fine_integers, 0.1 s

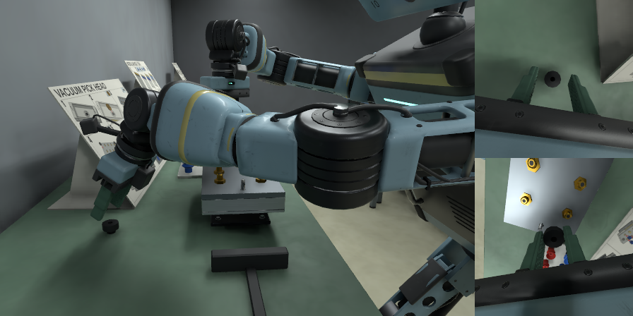R 509 -182 162, 1 1 -100, 84 55 1, 29. L 736 20 55, 48 -17 -86, -32 -95 0, 48. Base. Camera 541 596 309, -8 -96 -28, -100 8 0
50870,-18174,16200,14925,27606,178,2883,73627,1952,5546,29085,-4842,7911,4758,0,0,0

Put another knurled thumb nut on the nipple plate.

49327,-19445,16100,11328,29282,183,0,73603,1977,5332,29093,-4838,7893,4758,2,-2,0
